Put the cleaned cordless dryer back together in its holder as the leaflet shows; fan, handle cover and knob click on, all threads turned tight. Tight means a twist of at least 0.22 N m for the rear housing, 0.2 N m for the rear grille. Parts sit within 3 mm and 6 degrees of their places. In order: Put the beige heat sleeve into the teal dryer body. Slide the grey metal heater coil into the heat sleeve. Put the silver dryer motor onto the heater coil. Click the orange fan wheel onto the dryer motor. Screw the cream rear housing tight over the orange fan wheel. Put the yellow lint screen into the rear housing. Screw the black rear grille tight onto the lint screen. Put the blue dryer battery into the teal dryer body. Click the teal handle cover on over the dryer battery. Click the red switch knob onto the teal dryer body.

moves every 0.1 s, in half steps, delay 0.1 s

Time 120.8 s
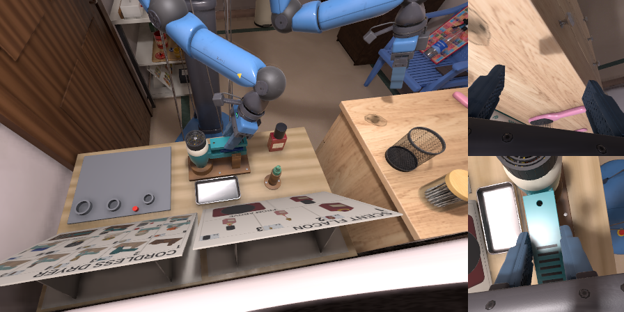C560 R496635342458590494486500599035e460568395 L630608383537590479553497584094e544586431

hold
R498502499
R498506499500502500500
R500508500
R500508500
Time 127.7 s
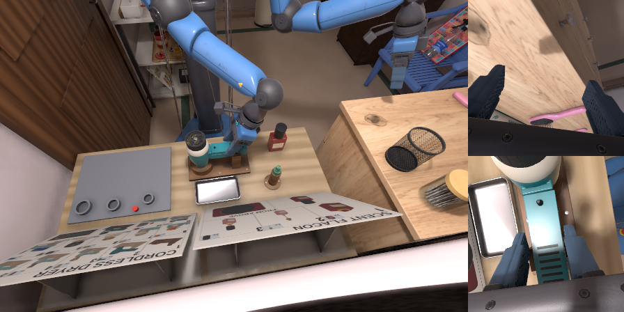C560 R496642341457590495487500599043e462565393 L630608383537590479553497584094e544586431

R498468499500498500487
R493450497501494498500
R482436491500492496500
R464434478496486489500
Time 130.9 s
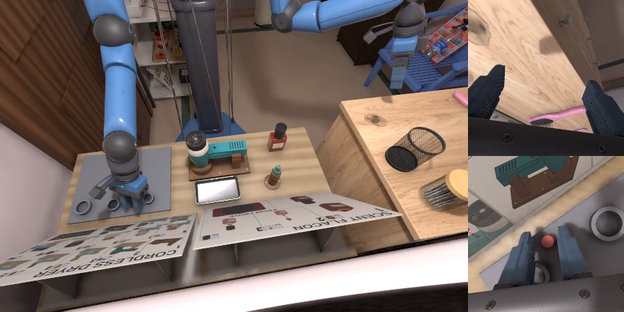C560 R422665298487590459404500529030e419582396 L630608383537590479553497584094e544586431

R499512502
R500504500
hold
hold
R500500500502500501470
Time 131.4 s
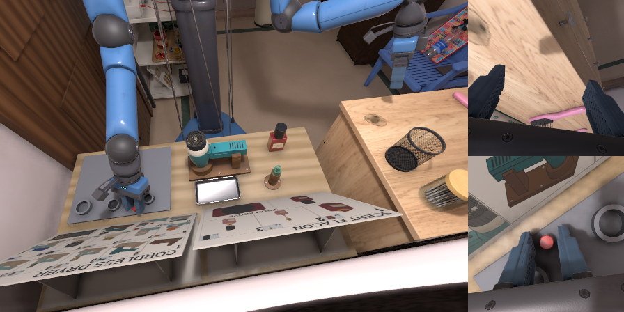C560 R422667298487590459404500529030e419581394 L630608383537590479553497584094e544586431

hold
hold
hold
hold
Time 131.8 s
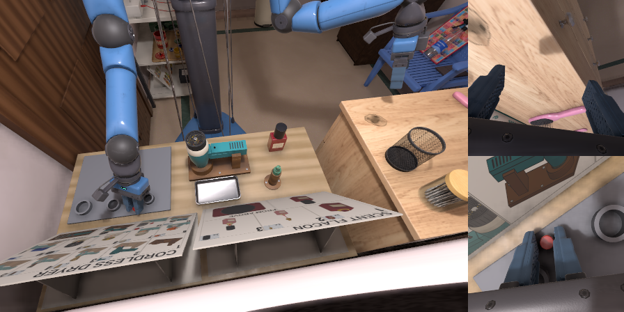C560 R422667298487590459404499529016e419581394 L630608383537590479553497584094e544586431

hold
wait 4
R500488500
R502474501
R506460501500504500500
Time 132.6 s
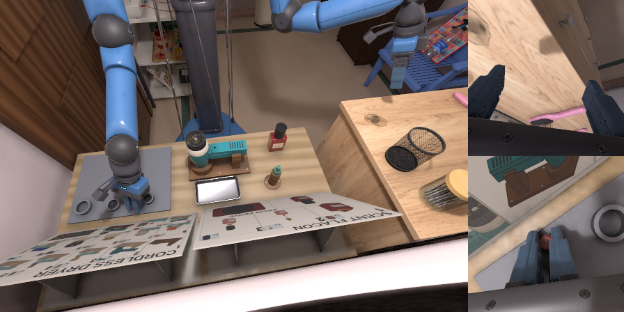C560 R422666298487590459404499529015e419581394 L630608383537590479553497584094e544586431

R515446501500510500500
R534434503500516500500
R554426503500520500500
R570430507502524501500
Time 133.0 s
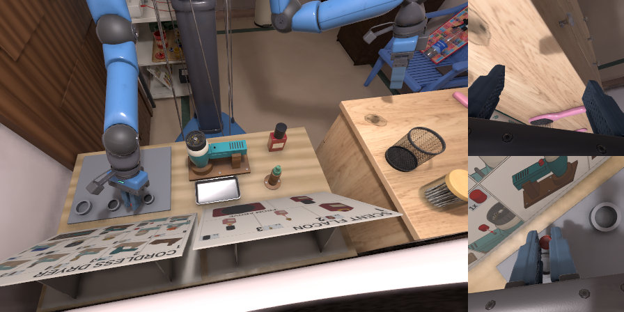C560 R426655298484590460407500536015e421583398 L630608383537590479553497584094e544586431

R580438509502530501500
R579448511500534500500
R577456515500536500500
R573464519502536501500
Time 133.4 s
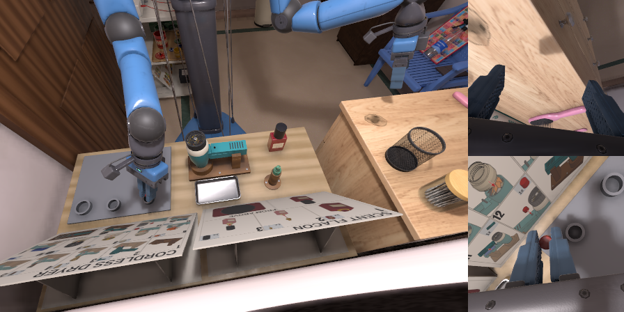C560 R443641300476590465417499556015e428581395 L630608383537590479553497584094e544586431

R568468521502534501500
R567472523500534500500
R567476527500536500500
R569480533500536500500
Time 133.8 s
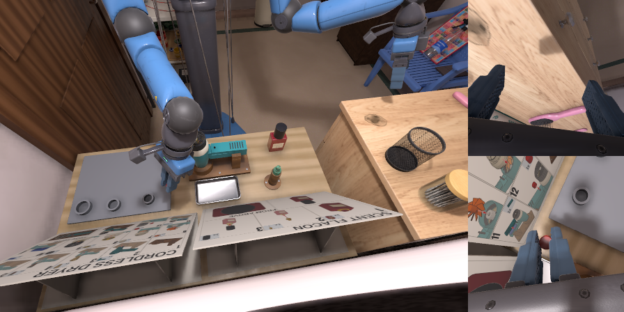C560 R458634305467590473435499576015e438576390 L630608383537590479553497584094e544586431

R569484537500536500500
R573486548500536500500
R574490559501534498500
R567498574501530498500
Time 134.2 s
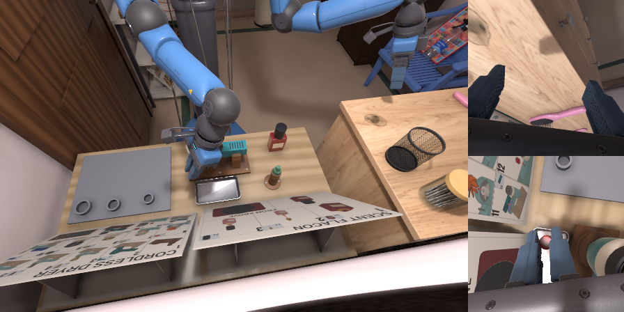C560 R474630313460590482459499591015e449570387 L630608383537590479553497584094e544586431

R554508581500528500500
R533518584500522500500
R511522579503516499500
R497520558503512499500
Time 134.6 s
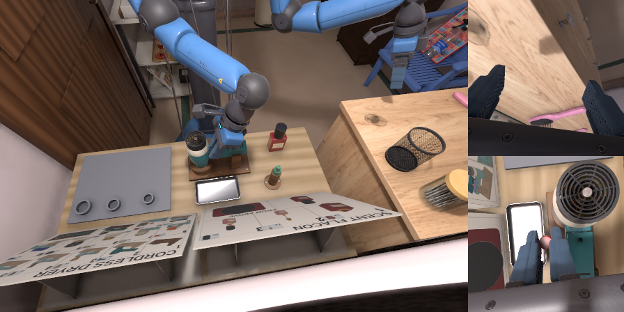C560 R486631331458590491478500598015e454570392 L630608383537591479553497584094e544586431

R493514534500508500500
R495508515
R498502504
hold
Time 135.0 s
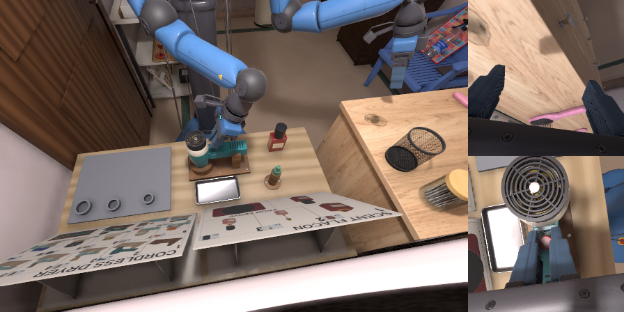C560 R485635340457590494484500599015e452574397 L630607383537590479553497584094e544586431

hold
hold
R498504499
R498508499501500498500
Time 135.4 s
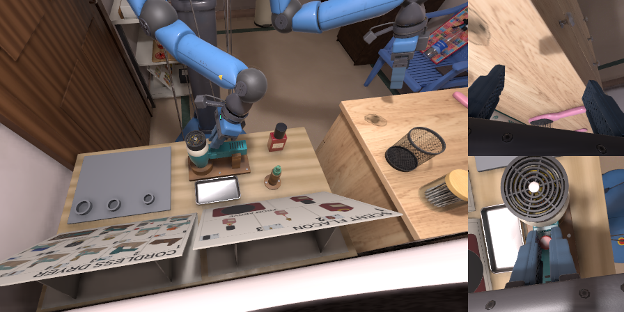C560 R485635340457590494484499599015e452574397 L630608383537591479553497584094e544586431

R500508500
R500508500
R500508500
R500508500
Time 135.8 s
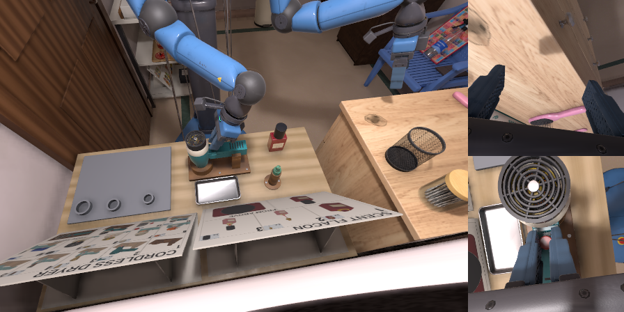C560 R485636340458590494484499599015e452574397 L630608383537590479553497584094e544586431

R500508500
R500508500
R500508500
R500508500
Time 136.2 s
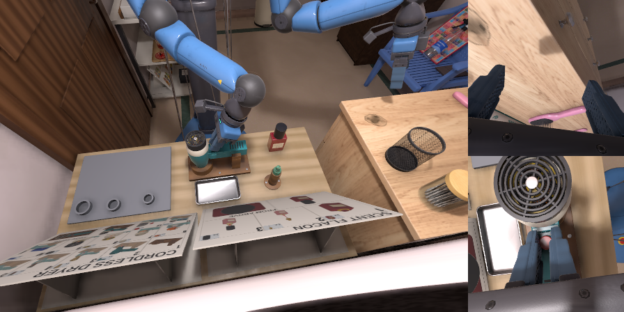C560 R485638340458590494484499599015e452574397 L630608383537590479553497584094e544586431

R500508500
R500510500
R500514500
R500516500
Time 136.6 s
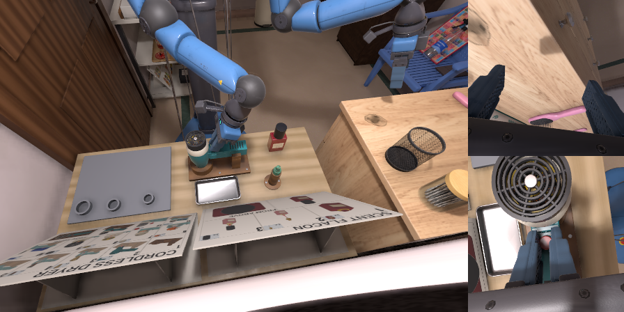C560 R485639340458590494485500599015e452573397 L630607383537590479553497584094e544586431

hold
hold
R500508500
R500502500501498498512
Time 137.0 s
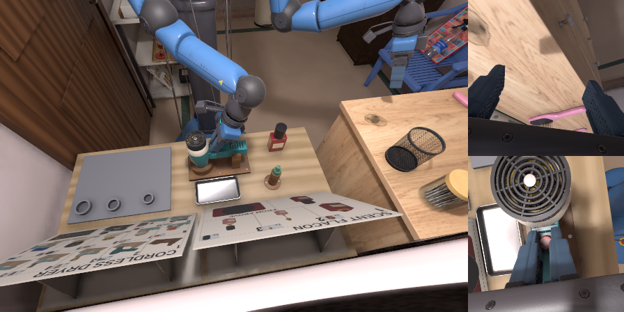C560 R485639340457590494485500599015e453573396 L629607384537590479553498584094e544586431

R500500500
hold
hold
hold
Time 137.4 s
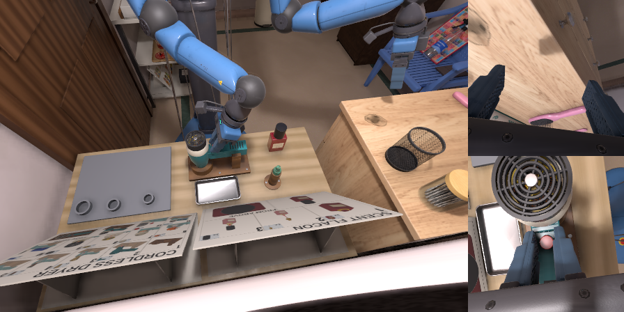C560 R485639340458590494484499599027e452574397 L630608383537591479553497584094e544586431

hold
hold
hold
R500484500
R499466502
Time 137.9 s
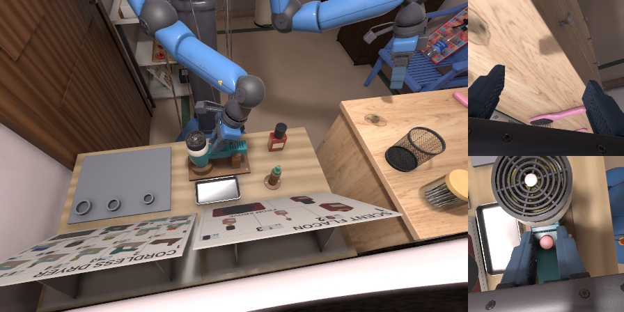C560 R485639340458591494484499599027e452574397 L630608383537590479553497584094e544586431

R504452506496500489500
R510444511491498476519
R513446515487496463500
R515450520485496453500
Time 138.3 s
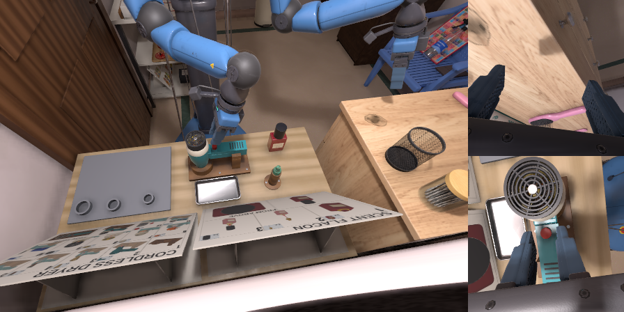C560 R487628341470595489483506598027e448577401 L630608383537591479553497584094e544586431

R518454522483494448500
R520458523482494445540
R523460526483494448540
R526462528485496453536
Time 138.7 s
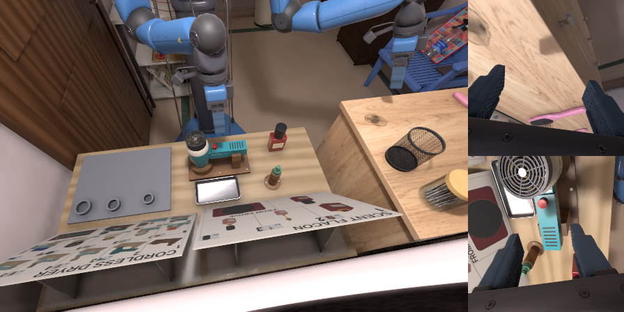C560 R491618346510597476485525596065e434586413 L630608383537590479553497584094e544586431

R525478527491498467500
R520494523495498482500
R512500512
R505502503
